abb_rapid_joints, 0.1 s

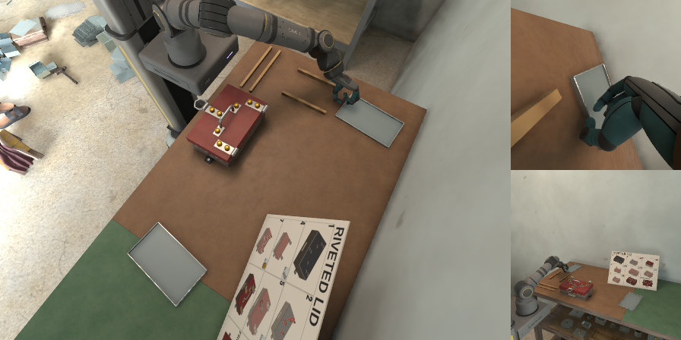R joints 19 60 53 80 -112 47 66, 674 90 9, 25 -32 -92, 97 14 21, 6, tips 15 25 91, 15 51 91, 6 37 57. Torso joints 501. Base. Camera 677 -492 702, -19 29 -94, 85 52 -1
MoveAbsJ [19.2,59.8,53.2,80.5,-111.8,46.9,66.2], vmax, fine, tool0;
g_MoveTo 6.4;
Set_thumb [15.2,24.9,90.8];
Set_index [15.0,51.2,91.2];
Set_middle [5.6,36.5,57.0];
Set_torso [500.9];
Set_base [0.0,0.0,0.0];

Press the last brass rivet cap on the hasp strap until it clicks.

MoveAbsJ [21.6,52.7,57.6,84.2,-105.0,55.2,68.3], vmax, fine, tool0;
g_MoveTo 10.1;
Set_thumb [14.2,22.9,90.8];
Set_index [14.0,55.1,91.2];
Set_middle [5.6,36.5,61.0];
